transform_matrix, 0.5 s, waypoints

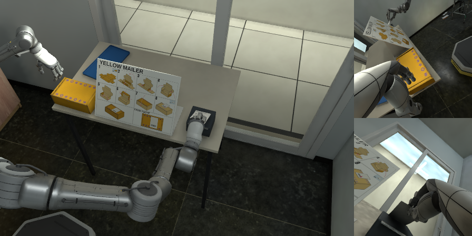R 788 -494 923, 87 16 -47, 46 8 88, 0, tips 17 43 134, 24 54 135, 6 56 135, -11 50 130. L 666 298 934, -7 25 -96, -22 94 26, 59, tips 12 -13 134, 25 -88 136, 7 -89 135, -12 -89 131. Base. Camera -37 -855 2090, 53 30 -79, 49 -87 -1
right matrix: -0.174 0.460 0.871 0.788 0.985 0.077 0.156 -0.494 0.005 0.885 -0.466 0.923; gripper: 0.000; thumb: 0.017 0.043 0.134; index: 0.024 0.054 0.135; middle: 0.006 0.056 0.135; ring: -0.011 0.050 0.130
left matrix: -0.974 -0.218 -0.068 0.666 -0.228 0.940 0.255 0.298 0.008 0.264 -0.965 0.934; gripper: 0.059; thumb: 0.012 -0.013 0.134; index: 0.025 -0.088 0.136; middle: 0.007 -0.089 0.135; ring: -0.012 -0.089 0.131
base: 0.000 0.000 0.000

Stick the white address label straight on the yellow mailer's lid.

right matrix: -0.175 0.466 0.867 0.804 0.985 0.087 0.152 -0.492 -0.004 0.880 -0.474 0.972; thumb: 0.018 0.059 0.128; index: 0.022 0.044 0.132; middle: 0.006 0.052 0.133; ring: -0.011 0.051 0.130
left matrix: -0.973 -0.222 -0.060 0.666 -0.230 0.940 0.251 0.298 0.001 0.258 -0.966 0.934; thumb: 0.013 -0.014 0.134; middle: 0.007 -0.088 0.135
